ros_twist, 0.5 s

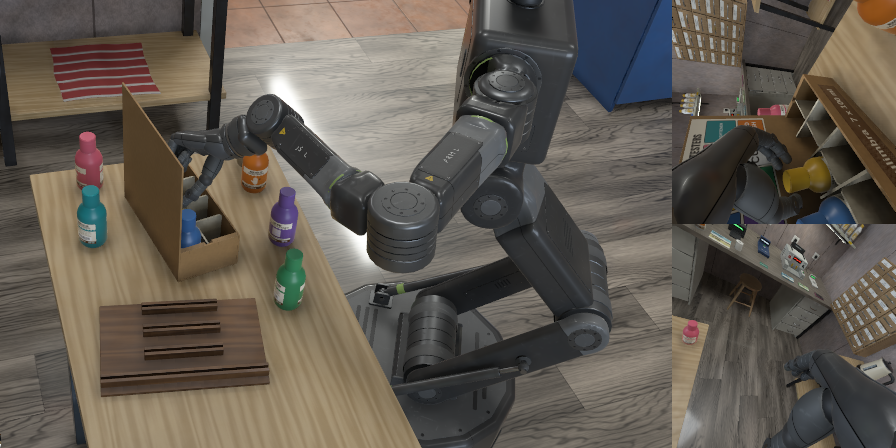R 517 -31 382, 0 0 -100, 100 0 0, 96, tips 15 -12 123, 21 106 124, 4 106 125, -13 107 122, -28 104 102. L 520 335 119, 39 51 -77, -77 64 3, 38, tips 15 -20 125, 23 -73 125, 6 -73 125, -10 -42 59, -22 -40 53. Base. Camera 238 1414 1117, 1 -73 -68, -98 -14 14

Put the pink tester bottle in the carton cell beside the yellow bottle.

right_twist: {linear: {x: 0.000, y: 0.000, z: 0.000}, angular: {x: 0.00, y: 0.00, z: 0.00}}
right_gripper: {position: 0.096}
right_thumb: {thumb_x: 0.000, thumb_y: 0.000, thumb_z: 0.000}
right_index: {index_x: 0.000, index_y: 0.000, index_z: 0.000}
right_middle: {middle_x: 0.000, middle_y: 0.000, middle_z: 0.000}
right_ring: {ring_x: 0.000, ring_y: 0.000, ring_z: 0.000}
right_little: {little_x: 0.000, little_y: 0.000, little_z: 0.000}
left_twist: {linear: {x: 0.043, y: -0.106, z: 0.092}, angular: {x: 0.11, y: -0.08, z: 0.27}}
left_gripper: {position: 0.042}
left_thumb: {thumb_x: 0.000, thumb_y: 0.000, thumb_z: 0.000}
left_index: {index_x: 0.000, index_y: 0.000, index_z: 0.000}
left_middle: {middle_x: 0.000, middle_y: 0.000, middle_z: 0.000}
left_ring: {ring_x: 0.000, ring_y: 0.002, ring_z: 0.010}
left_little: {little_x: 0.001, little_y: 0.002, little_z: 0.009}
cmd_vel: {linear: {x: 0.000, y: 0.000}, angular: {z: 0.000}}
